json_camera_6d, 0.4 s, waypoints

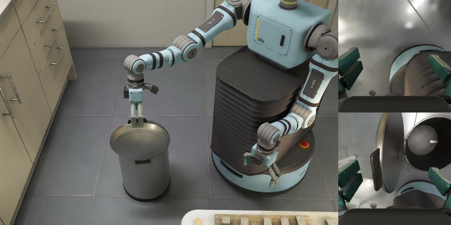R -126 21 1467, 0 85 53, -8 -53 84, 120. L 354 240 1444, 3 72 69, -68 -49 55, 120. Camera 1614, -3 -73 -69
{"right": {"position": [-0.126, 0.021, 1.467], "rotation": [-0.997, 0.038, -0.066, -0.076, -0.530, 0.845], "gripper": 0.120}, "left": {"position": [0.354, 0.240, 1.444], "rotation": [-0.734, 0.484, -0.477, -0.679, -0.490, 0.547], "gripper": 0.120}}

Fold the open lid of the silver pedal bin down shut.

{"right": {"position": [-0.130, -0.010, 1.539], "rotation": [-0.997, 0.061, -0.054, -0.077, -0.469, 0.880], "gripper": 0.120}, "left": {"position": [0.354, 0.240, 1.444], "rotation": [-0.734, 0.484, -0.477, -0.679, -0.489, 0.547], "gripper": 0.120}}
